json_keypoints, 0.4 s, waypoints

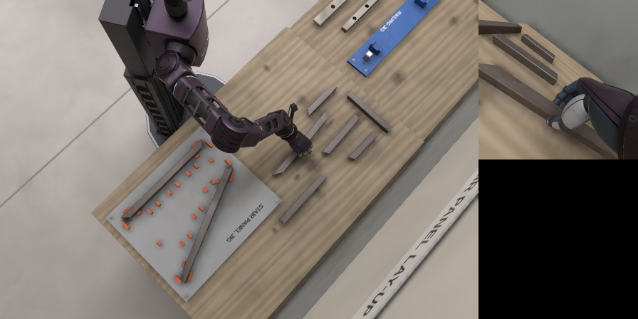R 537 -218 875, 10 15 -98, 90 -44 3, 23, tips 13 21 105, 18 56 105, 3 56 105, -11 56 103, -23 54 92. Base. Camera 410 -692 2347, -6 24 -97, 97 23 0
{"arm": {"points": [524.4, -236.2, 992.7, 517.8, -209.1, 874.0, 556.1, -227.9, 875.3], "thumb": [12.7, 20.9, 104.7], "index": [17.8, 56.0, 105.2], "middle": [3.5, 56.3, 105.5], "ring": [-10.7, 55.9, 102.6], "little": [-23.3, 53.9, 91.9]}, "base": [0.0, 0.0, 0.000]}

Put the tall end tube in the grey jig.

{"arm": {"points": [524.3, -236.3, 1001.3, 525.5, -213.0, 882.9, 548.1, -224.2, 883.7], "thumb": [14.8, 43.1, 96.9], "index": [16.9, 42.6, 101.7], "middle": [3.6, 48.6, 102.8], "ring": [-10.8, 51.9, 101.6], "little": [-22.9, 50.9, 91.6]}, "base": [-0.1, 0.1, 0.000]}
